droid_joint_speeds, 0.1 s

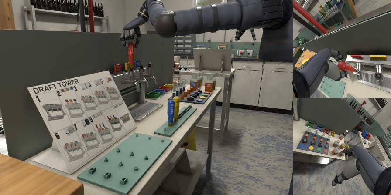R joints 111 94 -89 129 -99 78 -144, 420 -380 1226, 0 0 -100, 100 0 0, 96, tips 15 -12 123, 21 106 124, 4 106 125, -13 107 122, -28 104 102. L joints 77 48 -57 88 40 -110 81, 616 385 1198, 2 0 -100, -51 -86 -1, 28, tips 15 -25 124, 24 -69 125, 6 -68 126, -10 -40 66, -21 -39 60. Torso joints 822. Base. Camera -282 1060 1233, 73 -63 -26, -65 -76 0

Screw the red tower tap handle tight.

[0.00, 0.01, 0.00, 0.00, 0.00, 0.00, 0.00, 0.00, 0.000, 0.000, 0.000, 0.000, 0.000, 0.000, 0.000, 0.000, 0.000, 0.000, 0.000, 0.000, 0.000, 0.000, 0.000, 0.01, -0.07, -0.03, -0.06, -0.09, -0.10, 0.16, 0.87, -0.001, 0.046, 0.001, 0.001, -0.035, 0.001, 0.000, -0.025, -0.006, 0.000, 0.000, 0.000, 0.000, 0.000, 0.000, 0.000, 0.000, 0.000, 0.00]
